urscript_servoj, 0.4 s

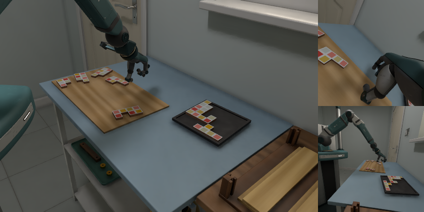R joints -56 40 102 0 7, 382 518 68, -5 5 -100, 63 77 0, 34, tips 15 13 110, 15 81 111, 6 44 74. Torso joints 594. Base. Camera 505 -426 518, -3 86 -52, 100 5 2
servoj([-0.9827, 0.7003, 1.7877, 0.0006, 0.1204])
rq_move(164)
set_thumb([0.015, 0.013, 0.110])
set_index([0.015, 0.081, 0.111])
set_middle([0.006, 0.044, 0.074])
set_torso([0.594])
set_base([0.000, 0.000, 0.0000])

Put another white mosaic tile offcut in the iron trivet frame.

servoj([-1.1506, 0.7803, 1.7207, -0.0278, 0.2979])
set_base([0.000, 0.000, 0.0001])
